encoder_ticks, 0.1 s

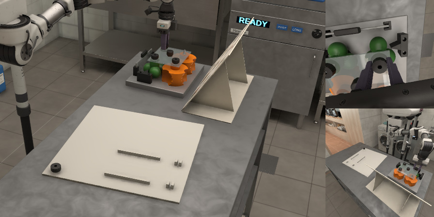R joints -87 107 95 68 72 91 -166, 623 493 1003, 0 0 -100, -10 100 0, 29. Torso joints 621. Base. Camera 1216 -1181 1760, -28 81 -52, 93 36 5
1058,3270,3133,2827,2868,3086,154,29,621,0,0,2048

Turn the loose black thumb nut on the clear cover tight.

1057,3264,3123,2826,2876,3092,283,20,621,0,0,2048
